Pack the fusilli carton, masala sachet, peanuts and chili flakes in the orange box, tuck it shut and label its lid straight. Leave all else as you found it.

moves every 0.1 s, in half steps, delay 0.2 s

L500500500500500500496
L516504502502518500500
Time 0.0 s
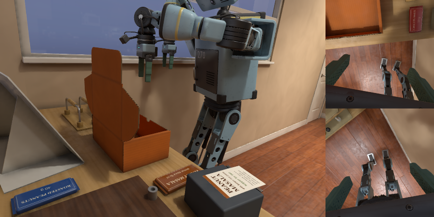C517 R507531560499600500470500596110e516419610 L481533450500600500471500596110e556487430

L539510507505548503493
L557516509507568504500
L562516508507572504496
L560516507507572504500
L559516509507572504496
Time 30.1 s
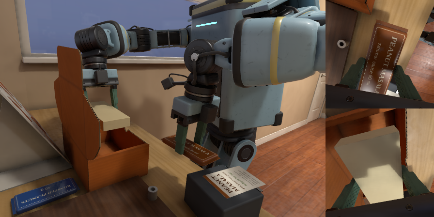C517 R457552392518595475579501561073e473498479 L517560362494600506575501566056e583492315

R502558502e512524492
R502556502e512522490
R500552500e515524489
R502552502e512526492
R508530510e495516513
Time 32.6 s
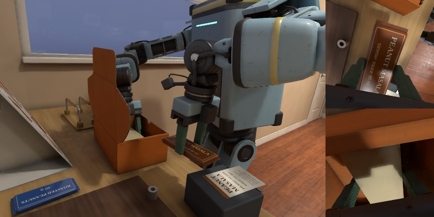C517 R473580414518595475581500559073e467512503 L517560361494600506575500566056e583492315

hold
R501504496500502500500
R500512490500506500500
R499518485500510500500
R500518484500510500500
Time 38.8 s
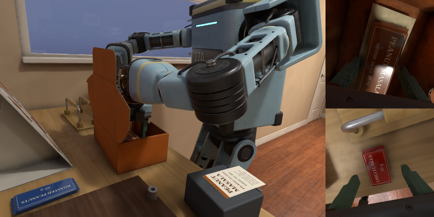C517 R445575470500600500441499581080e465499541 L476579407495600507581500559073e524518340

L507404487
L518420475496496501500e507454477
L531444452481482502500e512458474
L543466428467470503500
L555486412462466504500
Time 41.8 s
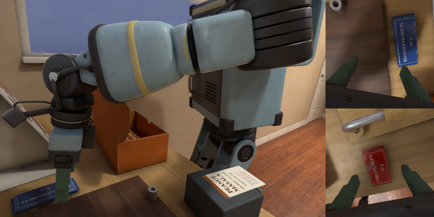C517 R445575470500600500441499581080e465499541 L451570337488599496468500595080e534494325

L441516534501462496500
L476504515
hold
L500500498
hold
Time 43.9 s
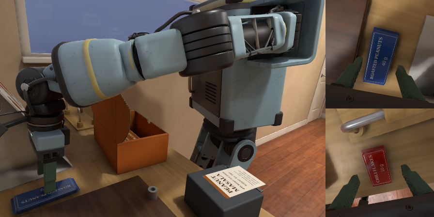C517 R445576470500600500441499581080e465499541 L438578347493600495438500578064e515499342

R502542500 L498538502
R502524500 L500524500
hold
hold
R500504500500500500461 L500502500500500500481
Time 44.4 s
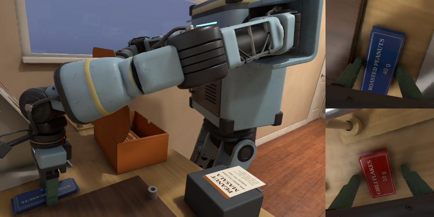C517 R446586470500600500440500580080e466505540 L438587347493600495438500578064e514505344

hold
hold
hold
hold
hold
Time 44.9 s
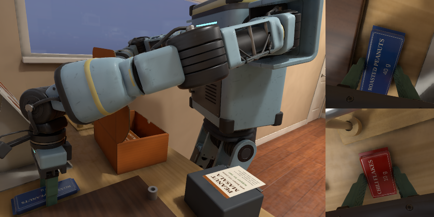C517 R446586470499600500440500580049e466505540 L438587347493600494438500578054e514505344

R500498498 L500496502
R500472498 L500470500
R500442500e496466509 L498440498
R498426500e496456509 L498424498500500500500
R500434500 L502434500
R500460500 L502460500
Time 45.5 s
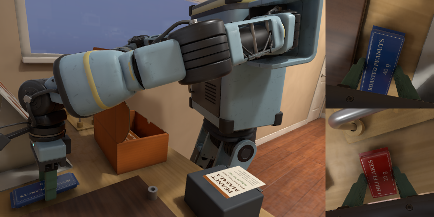C517 R446580469499600499440500580049e465502541 L437581346492600495438499578054e515501342

hold
R500500500
hold
hold
hold
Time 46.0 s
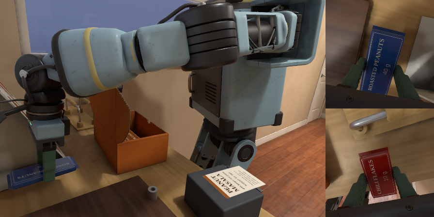C517 R446571470500600500440500580049e465497542 L438572347493600495438500578054e516497340

R487474520500478500500 L509480486500524500500e511482486
R477448538500454500500 L519460471500546500500
R471436547500446500500 L522448464502554500500
R473442547500446498500 L524456466500554500500
R471440547500446498500 L522456466500554500500
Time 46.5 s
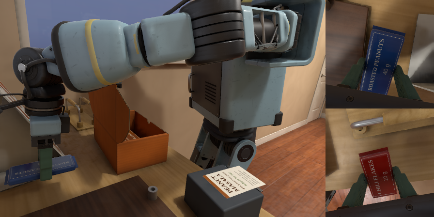C517 R444567472499600500432500573049e466494546 L439569345492600495447500585054e519493337

R472442543500450500500 L520454467500550500500
R484464527500468500500 L513472478500532500500
hold
hold
R498500500
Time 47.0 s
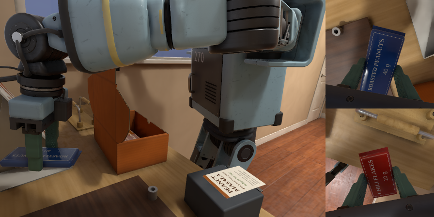C517 R437550484500600499405500532049e469487554 L445556335491600500494500600054e526489331

L500498500
hold
hold
L500498500
hold
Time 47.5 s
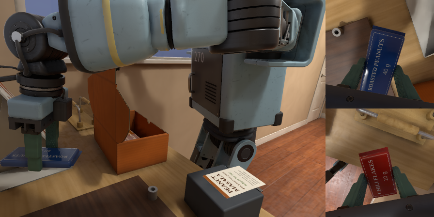C517 R437550485500600500405500531049e469487554 L445556335491600499494500600054e526489330

hold
hold
B497499504
B489499517
B478497534
B468495550
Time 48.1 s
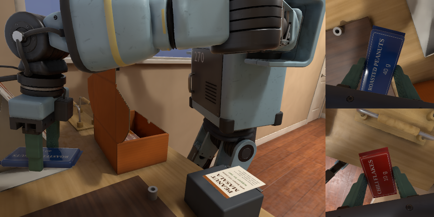C517 R437551484500600500405500530049e469487554 L446556335491600499493500600054e527489331

B461494560
R503498503500500502500 B458494565
B459494563
B465494556
B473496544
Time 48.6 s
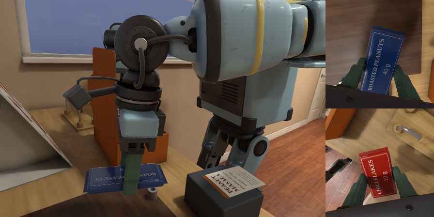C517 R452550466500600500401500510049e468487543 L492556322491600498473500596054e567489334

B483498526
B494499510
hold
hold
hold
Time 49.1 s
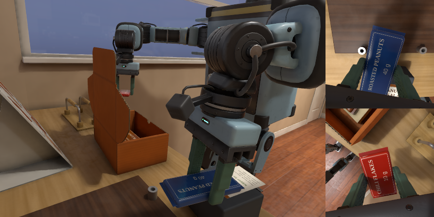C517 R462550459499600499400499499049e470487535 L518555320491600497462500593054e596489341

R504498501
hold
hold
hold
L499478543500516502500
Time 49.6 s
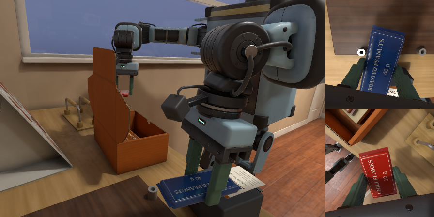C517 R461550458500600499400500499049e469487535 L517556320492600497463500593054e595489341

L499468586498534502500
L499472604498540502500
L499484604500540498500
L498482602500540498500e496486501
L498480602502540500500e491484502
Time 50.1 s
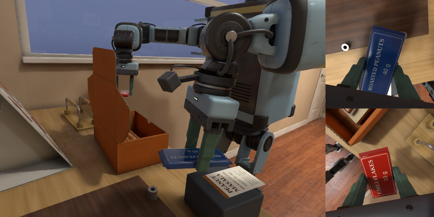C517 R461550458500600499400500499049e469487535 L516551337490599497485501599054e599487340

L498480602502540500500e485488505
L496484602500540498500e474492508
L485488595500538498500e460494514
L472496590500540500500e449498519
L457502583500540500500e437500525
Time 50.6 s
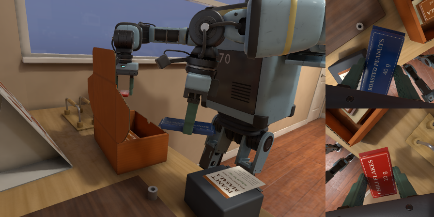C517 R461550458500600499400500499049e469487535 L515546364491600501522501598054e595484341

L446506576500540500500e429504533
L435512570500538500500e423510542
L426514565500538502500e419512550
L420520564500540500500e418514557
L421522562502540500500e420516564
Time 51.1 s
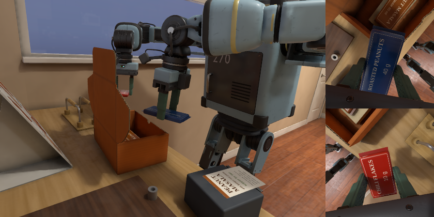C517 R461550458500600499400500499049e469487535 L501547385492600504556501583054e578485349

L423522559502538502500
R500498500 L429526554500536502500
L441540544500530502500
L456552533500520502500
L474570517
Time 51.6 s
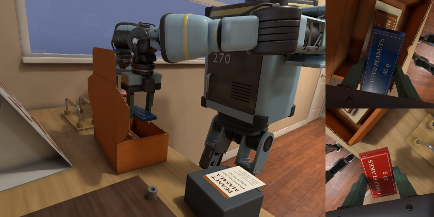C517 R461551458500600499400500499049e469487535 L481554402495600507581500558054e557490367

L491578504
L498568498
L500550498e498520510
L498526498e499506506
L500508500500500500515
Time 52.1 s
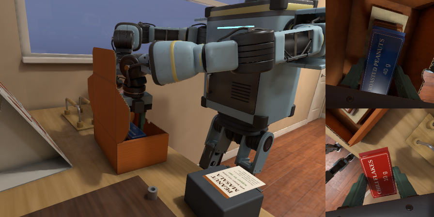C517 R461551458500600499400500499049e469487535 L476571405495600507585501553054e551501376

hold
hold
hold
L500494500
L500454500
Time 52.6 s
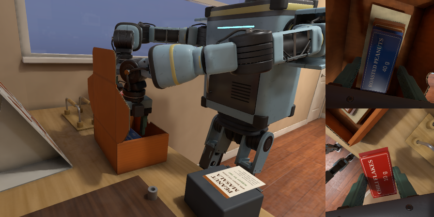C517 R461550458500600499400500499049e469487535 L476574405495600507585501553069e551501377

L505412497503500503467
L517396489505500505500
L533408481507500504500e537452445
L548414470511500505500e552456432
L557422464515502507500
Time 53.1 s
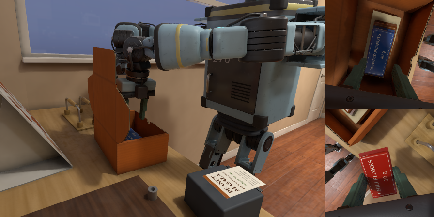C517 R461550458500600499400500499049e469487535 L479556404492599509585502553042e554494371

L563430457514502509500
L557436455515500507500
L535462471509500504500
L512488490
hold
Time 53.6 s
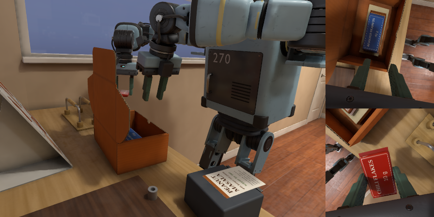C517 R461550458500600499400500499049e469487535 L493537393485597521585502553036e572486353

hold
hold
hold
L498500498
L499502496
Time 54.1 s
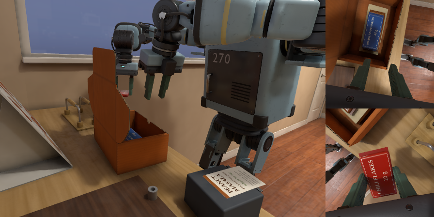C517 R461550458500600499400500499049e469487535 L493537393485596522585501553036e574486351

hold
hold
hold
R512492457500488502500 L508482473507500504500
R523496417500474502500 L513464443513500507500
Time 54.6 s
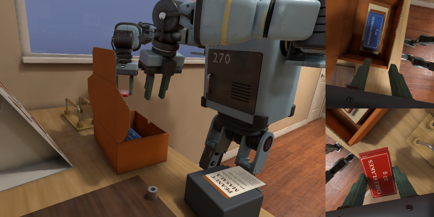C517 R461550458500600499400500499049e469487535 L493537392485596522585501553036e574486351

R529504396500468502500 L504464419514500509500e542496477
R529510396500468500500 L487476413516500510500e523500487
R526508401500470500500 L466482413516500510500
R525510405500470500500 L455490410514500509500
R523510415498472500500e523504415 L452492413512500509500
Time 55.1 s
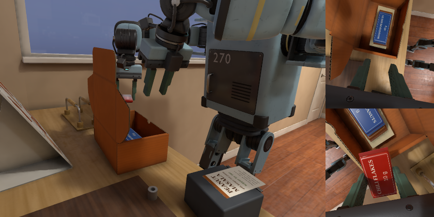C517 R467551436499600500403499475049e470488516 L493530374478592533585501553036e581486347

R521510423498476500500 L457494417510500508500
R520514427500476502500 L467494437509500506500
R522526431500476502500 L484498472
R517540444500482500500 L495500493
R509558469500492500500
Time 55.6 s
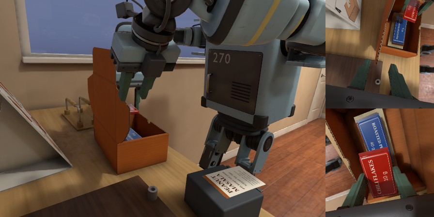C517 R473554414499600500412499452049e476490492 L483528354473586543585500553036e572488352

R503566488
R501560496
R500540500
R500518500
R500504500500500500515
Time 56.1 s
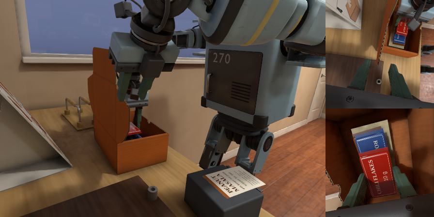C517 R475569407499600500415499447049e482499483 L483528354473587542585501553036e572488353

hold
hold
hold
R500480502500500500480e493482505
R499438504e485460511
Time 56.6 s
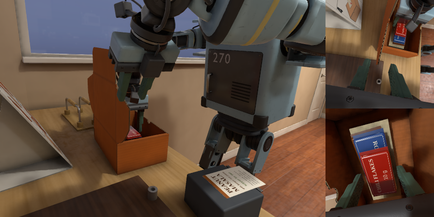C517 R475570407499600500415499447064e483501483 L483528354473587542585501553036e572487353

R495408513496500499475e477448528
R489410532493500496500e468454552
R484424554491500494500e461464575
R479434567488500491500e459474593
R475436574486500491500e464476605
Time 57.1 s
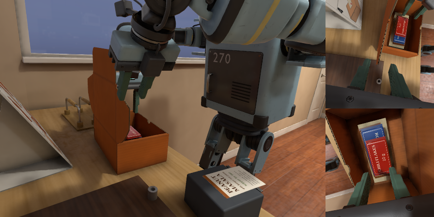C517 R473552412500600496415498447036e478491489 L483528354473586542585501553036e572487353

R476436581484500490500
R478440581484500488500
R474442580486500489500
R467446573486500491500
R460456559486500491500
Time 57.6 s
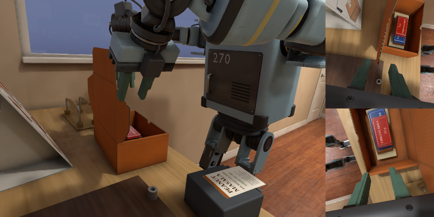C517 R468536433509598482415498447036e469486517 L483528354473587542585501553036e572488353

R450466542486500489500
R438478523486500489500e502502527
R425492504484500490500e500504500
R413502485484500490500
R412508474486500491500
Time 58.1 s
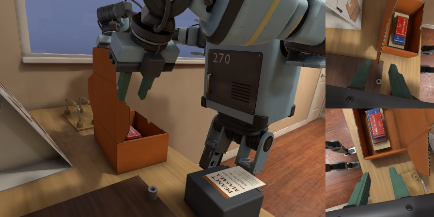C517 R456526445517594470415499447036e469485534 L483528354473587542585501553036e572488353

R416514471487500493500
R422512472489500493500
R451508483493500496500
R483504492
hold
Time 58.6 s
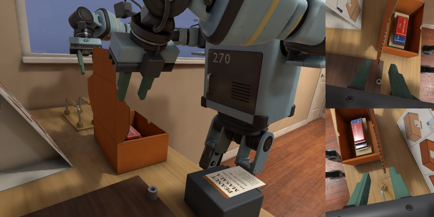C517 R432528439526587458415500447036e469489521 L483528354473587542585501553036e572488353

R500500500 L500500502
R500502498500500500493 L500502502500500500493
R505520487 L494520507
R514540474500502500493 L488542516500500500489
R519552469 L485556523
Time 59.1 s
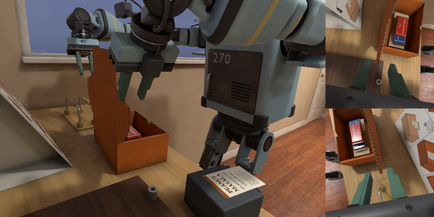C517 R431528438526587457415499447029e469489518 L483528354473587542585501553029e572488353

R519550469500500500478e503518488 L485552523500500500478
R515534479 L488534516
R506514491 L497514505
hold
R503506497500502500500
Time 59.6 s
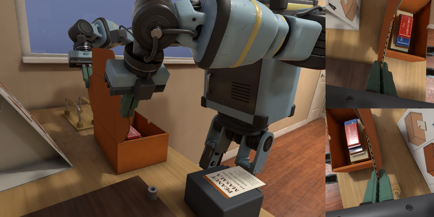C517 R435539432526587457415499447002e470494515 L479539359473587542585501553002e569493355

R506506499500514500500 L503508505500488500500e520498484
R514506503500528500500 L512508511500472500500
R520506504500542500500 L517508516500458498500
R526504504500550500500 L520510519500450498500
R528504502500554500500 L520510523502446498500
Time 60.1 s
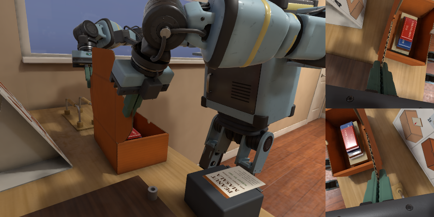C517 R437539432519586453408498460002e470494520 L481539360466586537577502564002e574493351

R529504500500556498500 L517510524503444497500
R530504496500554498500e500480529 L515510526503444497500e528482486
R528502494500554498500 L511512525503446497500
R529502490502554498500 L509512525503446497500
R527502488502552498500 L507512524503444497500
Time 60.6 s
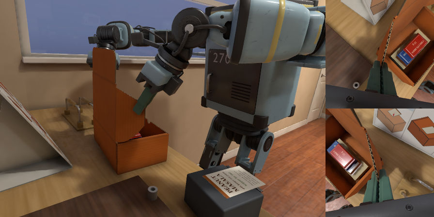C517 R444539434493586449401498510002e470492535 L485539366451586517536502593002e588491344

R528502486501552496500 L503512523503444495500
R526504483501554496500 L499512522503444495500
R525504481500554498500 L497512522501442494500
R523504479500552498500 L496512520501444496500e452492524
R522504476500552498500e501494441 L494514519501442496500e449494527
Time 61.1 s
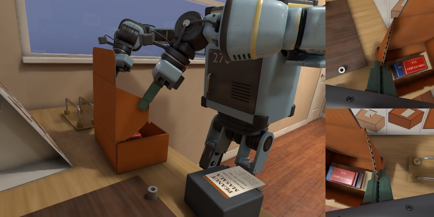C517 R451539431469585458419499559002e469489532 L486539374448585493487501599002e586488345

R521504478498550500500e503494439 L494514519500444500500e448500531
R524512483492544508500 L502522519496450509500
R528520492483538521500 L510530519489458522500
R530528505479524530500 L520540519484474533500
R528534514476510536500 L526544514479488538500
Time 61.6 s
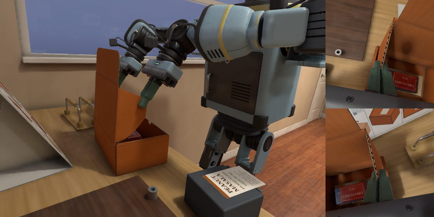C517 R457541426448580472453501588002e469489518 L485540381451580466443500582002e574487352

R527542518477500538500 L528550510477496538500e508550500
R524546520477498538500 L527552508478500536500e507552504
R520550519480496534500 L523554505478502532500e507554506
R517550516483494529500 L520554502479504528500e504554509
R509542514491494521500 L515542499483504519500e505538507
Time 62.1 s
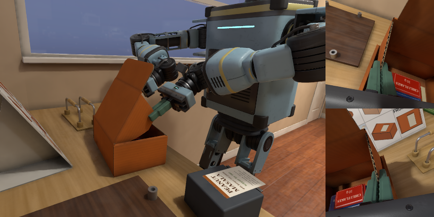C517 R464550430422547459456505590002e471501517 L491551385428547450440494580002e574499353

R506530512498494510500 L509528496490504508500e504520501
R502520509502494500500 L505516495496502499500
R503516507501498494516 L503510497501500496516
L503508497
hold
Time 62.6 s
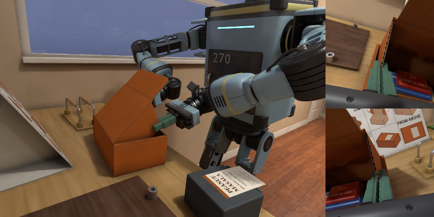C517 R465556432417527452451502587002e473510516 L494557386419528449446496584002e574508354

R498498500
hold
hold
hold
hold
